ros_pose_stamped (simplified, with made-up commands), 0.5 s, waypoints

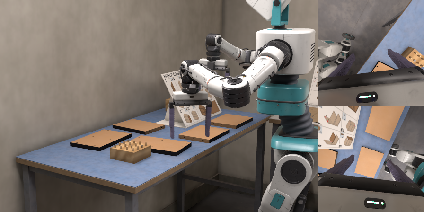R 400 -171 189, 0 0 -100, -100 0 0, 128. L 342 333 118, 0 0 -100, 84 54 0, 128. Base. Camera -227 2012 605, 38 -90 -21, -92 -38 0
right_pose: {position: {x: 0.4001, y: -0.1707, z: 0.1887}, orientation: {x: -0.706, y: 0.708, z: -0.002, w: 0.001}}
right_gripper: {position: 0.1280}
left_pose: {position: {x: 0.3419, y: 0.3332, z: 0.1183}, orientation: {x: -0.482, y: -0.876, z: 0.000, w: 0.001}}
left_gripper: {position: 0.1280}
base: {forward: 0.0000, left: 0.0000, turn_left: 0.000}

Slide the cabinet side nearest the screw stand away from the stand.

right_pose: {position: {x: 0.4055, y: -0.1200, z: 0.1623}, orientation: {x: -0.706, y: 0.708, z: -0.002, w: 0.001}}
right_gripper: {position: 0.0880}
left_pose: {position: {x: 0.3848, y: 0.3168, z: 0.0918}, orientation: {x: -0.594, y: -0.804, z: 0.000, w: 0.001}}
left_gripper: {position: 0.0880}
